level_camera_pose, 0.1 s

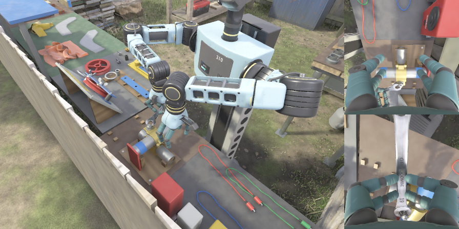R -39 684 682, 0 100 -2, 89 -1 -46, 9, tips 19 -12 108, 19 13 108, -19 13 108, -19 -13 108. L 21 593 473, 0 100 0, -72 0 -69, 70, tips 18 43 131, 19 -43 132, -19 -43 131, -19 43 132. Base. Camera 809, 2 72 70, 100 -2 0
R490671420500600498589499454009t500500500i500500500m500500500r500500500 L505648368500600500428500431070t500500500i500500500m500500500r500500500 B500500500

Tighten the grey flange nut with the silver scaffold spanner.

R490671420500600498589499454000t500509494i500486489m500485488r500514489 Lm500499500r500501500
